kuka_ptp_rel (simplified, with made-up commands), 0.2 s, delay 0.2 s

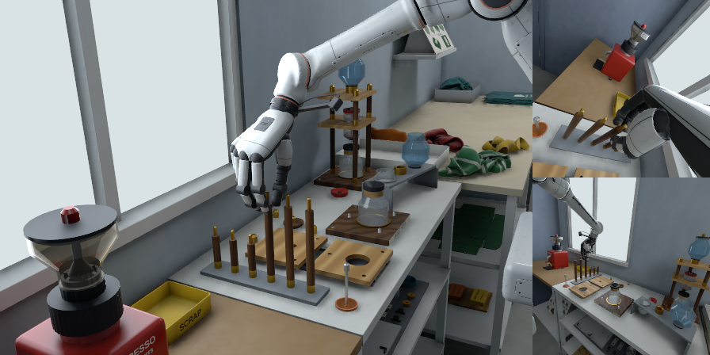R joints -9 28 88 25 64 -106, 654 231 205, 1 0 -100, 25 97 0, 21, tips 22 43 177, 34 86 178, 9 86 178, -14 57 94, -30 55 85. Torso joints 531. Base. Camera 121 1099 593, 50 -81 -31, -86 -51 -5

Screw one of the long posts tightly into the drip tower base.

PTP_REL {A1 0.00, A2 0.02, A3 0.04, A4 0.04, A5 -0.05, A6 -0.03}
GRIP(6.2)
SET_thumb({thumb_x -0.9, thumb_y 3.1, thumb_z 0.0})
SET_index({index_x 0.0, index_y -3.1, index_z 0.1})
SET_middle({middle_x 0.0, middle_y -3.2, middle_z 0.0})
